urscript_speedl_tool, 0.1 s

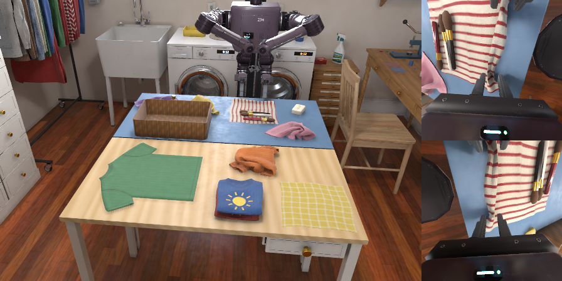R 184 827 1907, -4 91 -42, -8 -42 -90, 25. L 317 826 1883, -4 90 -43, 9 43 90, 28. Base. Camera 870, 0 51 86, 100 0 0

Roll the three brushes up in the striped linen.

speedl(in_tool([-0.005, 0.007, -0.007, 0.04, 0.02, 0.01]), a=5) # right
rq_move(198) # right
speedl(in_tool([-0.001, -0.008, -0.004, -0.04, -0.01, 0.01]), a=5) # left
rq_move(191) # left
set_base([0.000, 0.000, 0.00])
